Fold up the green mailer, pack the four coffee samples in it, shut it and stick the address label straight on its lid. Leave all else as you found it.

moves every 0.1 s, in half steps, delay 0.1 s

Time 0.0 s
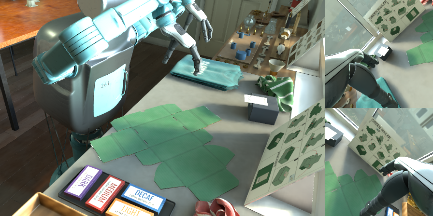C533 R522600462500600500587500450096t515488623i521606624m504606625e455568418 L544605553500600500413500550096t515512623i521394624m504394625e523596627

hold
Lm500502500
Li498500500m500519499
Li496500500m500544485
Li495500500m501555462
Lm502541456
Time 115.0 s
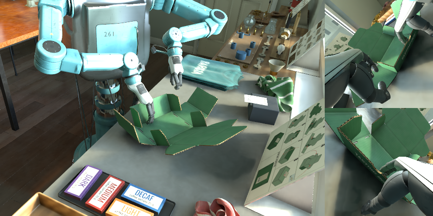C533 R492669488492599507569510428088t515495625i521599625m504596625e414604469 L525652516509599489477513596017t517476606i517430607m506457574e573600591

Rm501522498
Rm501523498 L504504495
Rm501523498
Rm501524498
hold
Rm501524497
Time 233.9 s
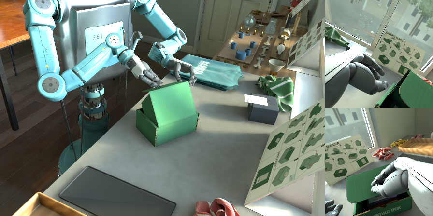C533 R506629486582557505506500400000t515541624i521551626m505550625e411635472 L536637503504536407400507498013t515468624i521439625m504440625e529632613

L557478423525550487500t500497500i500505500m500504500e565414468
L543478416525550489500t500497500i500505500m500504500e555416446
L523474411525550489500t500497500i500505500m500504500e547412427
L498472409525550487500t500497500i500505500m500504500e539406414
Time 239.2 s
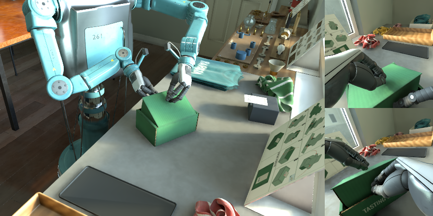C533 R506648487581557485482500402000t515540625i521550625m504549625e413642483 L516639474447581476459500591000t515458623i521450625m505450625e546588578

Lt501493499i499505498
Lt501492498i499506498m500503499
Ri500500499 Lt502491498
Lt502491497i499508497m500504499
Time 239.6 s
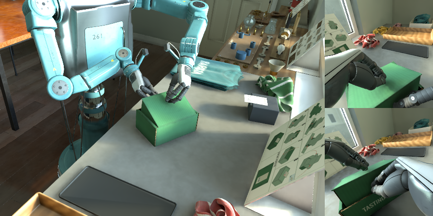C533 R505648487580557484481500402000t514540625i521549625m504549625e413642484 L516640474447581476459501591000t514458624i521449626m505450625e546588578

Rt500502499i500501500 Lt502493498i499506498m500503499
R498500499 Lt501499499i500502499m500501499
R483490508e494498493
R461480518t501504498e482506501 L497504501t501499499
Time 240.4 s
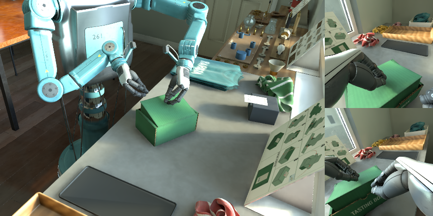C533 R491641486581557485481501402000t514539624i521548625m504549625e404645485 L515643475447581476459500591000t513459624i521453624m504451624e546589578

Rt501504499i500502500 L497528507t504480492i498510495m500505498
L498524504
L499516502t504480492i498512494m501506497
Ri501502500 Lt506479491i502515493
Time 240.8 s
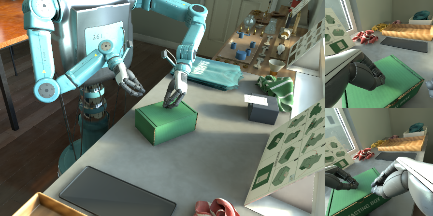C533 R490640485580557484481500402000t514539624i521548625m504549625e401646485 L514648476447581476459500591000t511458623i517451625m504451625e546592579

Rt501504498 Lt505484493i503511495m500505497
Lt504493497i503505498m499502499
Lt502501499i502499500m499499500
Ri500502500 Lm500499501
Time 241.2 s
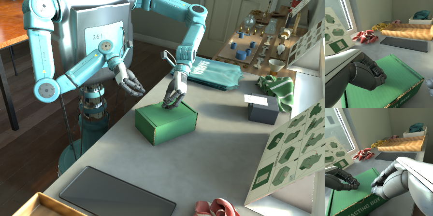C533 R490640485580557484481500402000t514539624i522548625m504549625e401646485 L514649476447581476459500591000t513458623i522451625m503451624e546592579

R501500498500498500500i500502500
R506496483498480505500 L502482501t501499500
R509492465492458512500 L504460502501500498500
R510488454491448516500e446442412 L526464514498488486500t501502501i500498501m500497501
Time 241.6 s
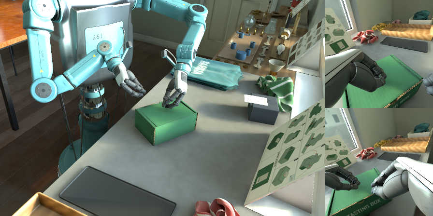C533 R491640483580559492491498400000t514539624i521548625m504549625e399644482 L514646477447581476459500591000t514459623i522450625m504450625e546592579

R510488454491444516500e445430409 L557488535495474472500t501509501i500490502m500490501
R512488455491442516500e446422416 L575504547492466465500t501515501i501485501m500487500
R514488456491442516500e453416426 L579506549491466463500t500514501i500482501m500486500
R513486453491444516500 L578506546491466461500t500508500i499490499
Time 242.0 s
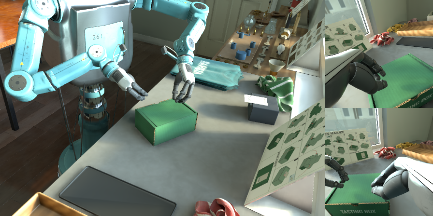C533 R493638475570569518532492405000t514539624i521548625m504549625e388631464 L527644484470589465444513582015t515469624i522439626m504440626e549591588

R513488453491444516500 L577508544491464461500t500503500i499496499
R514488454491442516500 L579508545491464461500
R516488455493442516500i501502500 L579508545491464461500t501500501i500501500e496528529
R516486455491444516500 L579510545491464461500e495526522
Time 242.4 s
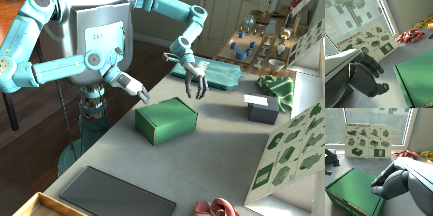C533 R495636465546579540572494431000t514539624i521548625m504549625e384610450 L548646495511589456431539561027t515474624i521432626m504433626e548600600

R516486455492444514500 L578512542491466461500e492528514
R516486455492444514500t500503499i500503500 L578514542491466461500e490528507
R516486459491446516500 L578516540493464462500e490530498
R512490475493462510500 L580516536493464462500e488532488
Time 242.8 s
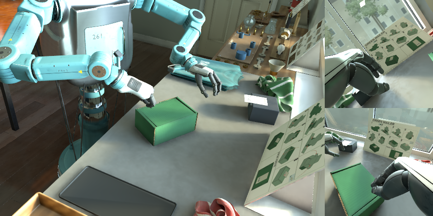C533 R497634457522585548592498461000t514539624i522548625m504549625e390602447 L564648503542580457431559542026t515474625i521433626m504433626e547604602

L581518535491464461500e484534482
L581520530491464461500e481536469
L580526521493466462500e477540454
R500502500500500500500 L572530511495470467500e474538446
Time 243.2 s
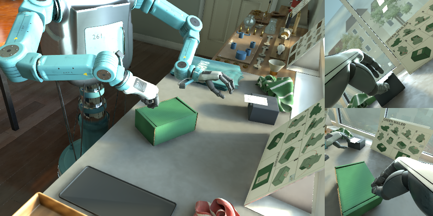C533 R498633455514587548596500472000t514539624i521548625m504549625e396600446 L585652511576558470445581519026t515474625i521433626m504433626e543613596

Rt501504499 L559526505495476473500
L535514501497484483500
R500500500 L513506500
hold
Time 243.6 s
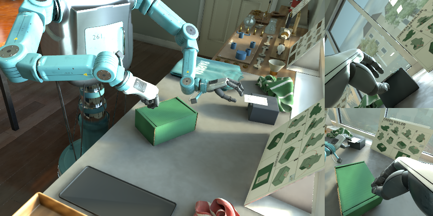C533 R498633455514587548596500472000t514539624i521548625m504549625e396600446 L593655512586547479454588511026t515474625i521433626m504433626e539618588

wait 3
L498500499
hold
hold
L522500495
L544500489
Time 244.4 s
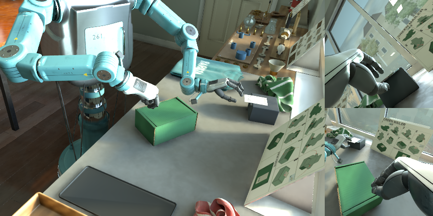C533 R498633455514586548596500472000t514539624i521548625m504549625e397600446 L594655512586547479454588511026t515474625i521433626m504433626e538618587

L544500489
L527500493
L512498497
hold
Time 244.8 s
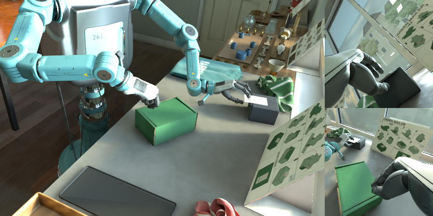C533 R498633455514587548596500472000t514539624i521548625m504549625e397600446 L601655510586547479454588511026t515474625i521433626m504433626e538617584

hold
Lt500496500i500504500m501504500
Lt500494500i500507500m501506500
Ri500502500 Lt500494499m500506499
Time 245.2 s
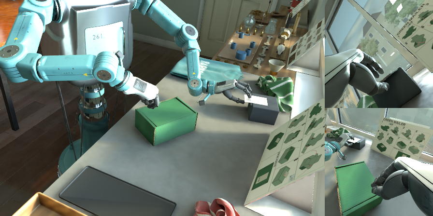C533 R498633455514586548596500472000t514539624i521548625m504549625e397600446 L602655510586547479454588511020t515471625i521436626m504436626e538617584

Lt500494499i500507499m500506499
Lt500495500i500507500m500506500
Li500506500m500505500
Lt500497500i500506500m500505500
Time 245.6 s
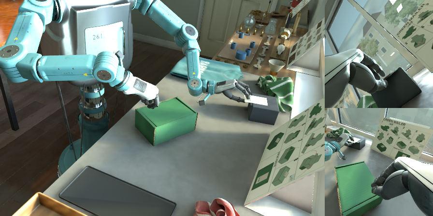C533 R498633455514586548596500472000t514539624i521548625m504549625e397600446 L602655510586547479454588511007t516465624i522443626m504442626e538617584

Lt500495500i500506500m500506500
Ri501502500 Lt499495500m500505500
Lt500499500i499502499m500501500
Lt500495498i499504498m500500499
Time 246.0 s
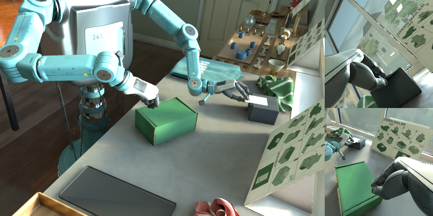C533 R498633455514586548596500472000t514539624i522548625m504549625e397600446 L602655510586547479454588511001t515463625i522448626m504447626e538617584

Ri500502500 Lt501491496i499507497m500502498
Ri500502500 Lt501489496i499508497m500503498
Ri500502500 L500502500t501491497
hold
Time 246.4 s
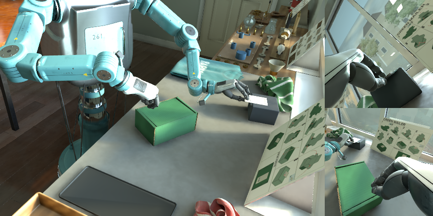C533 R498633455514586548596500472000t514539624i521548625m504549625e397600446 L602654510586547479454588511000t515461624i521448626m504447625e538617584

hold
L495498502
L488494503
L480492506
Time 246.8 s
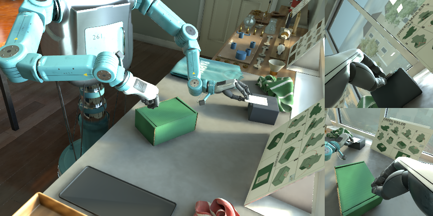C533 R498634455514586548596500472000t514539624i521548625m504549625e397600446 L602654510586547479454588511000t516460624i521448626m504447625e538617585

L471486506
L464472508500502500500t500492497i500509496m500504498
L470454508e520476524
L465434508e523466526
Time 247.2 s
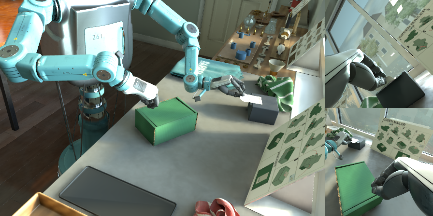C533 R498633455514586548596500472000t514539624i521548625m504549625e397600446 L595648511585547478454588511000t515460624i522450625m504449624e541615590

L455420506i499506498m501502499
L436440486500510500500
L418468463500520500500
L410484452500522500500e498500481
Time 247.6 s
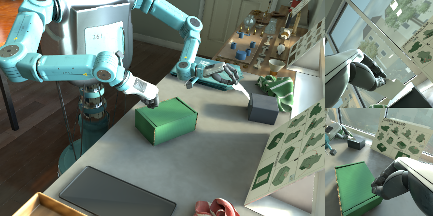C533 R498633455514586548596500472000t514539624i521548625m504549625e397600446 L582636508583548472455588515000t514459623i522451625m505449624e544611593

L406486451499522502500e495500473
L406484451499524502500t502496499i499504499m500501500e493502473
L406486451499524502500e491504472
L407486449499524502500e489504466
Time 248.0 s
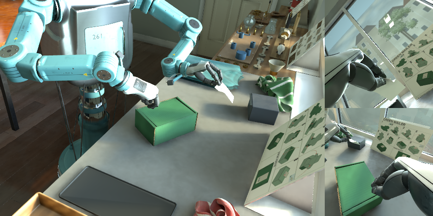C533 R498633455514586548596500472000t514539624i521548625m504549625e397600446 L564633499578548460456587521000t514460624i521450625m505449624e543611589

L407486449500524500500e488504464
L408486451500524500500e486504463
L408486451499524502500e482504461
L408486451499524502500e481504459
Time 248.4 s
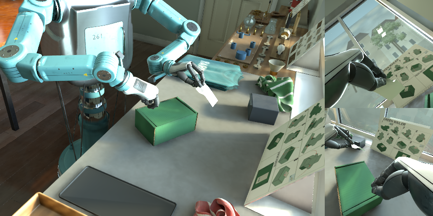C533 R498633455514586548596500472000t514539624i521548625m504549625e397600446 L543630488569549447460587528000t514460624i521451625m505449625e540612581

L406488451499526502500e478504457
L406490451499526502500t503494498e476504456
L409494454499524502500e473504457
L414502461500522500500e474506462
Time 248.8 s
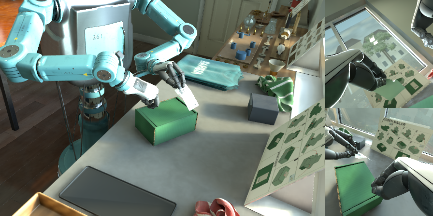C533 R498633455514587548596500472000t514539624i521548625m504549625e397600446 L523628476558549435465587535000t514460624i521451625m505449625e535613571

L427508471500520500500e476508471
L454522490499514502500e486510492
L480530506501510503500
L494522508
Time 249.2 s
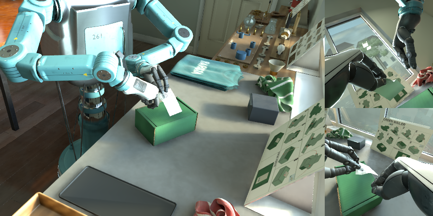C533 R498633455514586548596500472000t514539624i521548625m504549625e397600446 L509632472549550428469587539000t514460624i521451625m505449625e530615566

L498508504500504500500
L500502500
hold
hold
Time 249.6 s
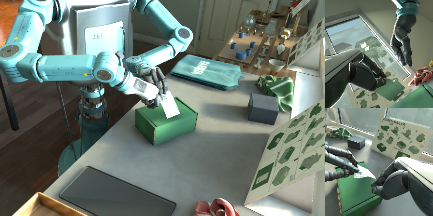C533 R498633455514586548596500472000t514539624i521548625m504549625e397600446 L509633472547550427470587540000t514460624i521451625m505449625e530615567

Rt501503499 L497506503503506497500t504494498
L492510507506514492500
Ri501502500 L490512508507518490500
R505502502 L490514508506516492500
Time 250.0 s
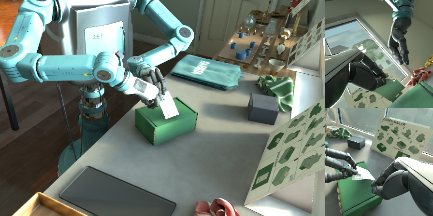C533 R498633455514586548596500472000t514539624i521548625m504549625e397600446 L508634473545550426476587544000t515460624i521450625m505449625e532615568

R535512516 L489524510502510495500
R566524530 L492534514
R580528536 L494536513e495514502
R573526533498500499500 L493532510
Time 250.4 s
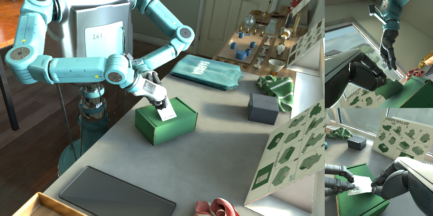C533 R510637460513586549596501472000t514539624i522548625m504549625e408602449 L505641476542550424481586547000t515460624i521450625m505449625e533616571

R543516522 L492528507
R516504509 L494528508
L496518505
hold
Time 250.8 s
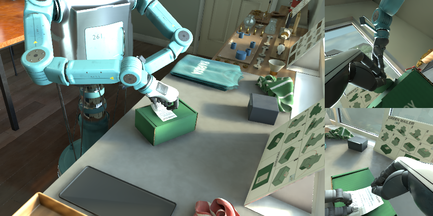C533 R515639463514587548596500472000t514539624i522548625m504549625e413603450 L504646478542550424481586547000t515460624i521450625m505449625e531619571

hold
R499526497 L497500501
R499546497i500502500 L495500502
R500546500
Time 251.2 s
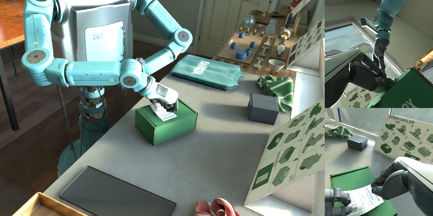C533 R515643463514587548596500472000t514539624i522548625m504549625e413604451 L504646478542550424481586547000t515460624i521450626m505449625e531619572

R502534501
R500522500
R500512500
R498510499m500501500
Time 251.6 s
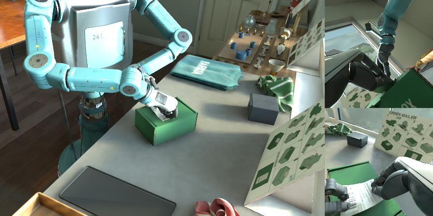C533 R516648463514587548596499472000t514539624i522548625m504548624e413608452 L504646478542550424481586547000t515460624i521450626m505449625e531619572

hold
hold
hold
hold
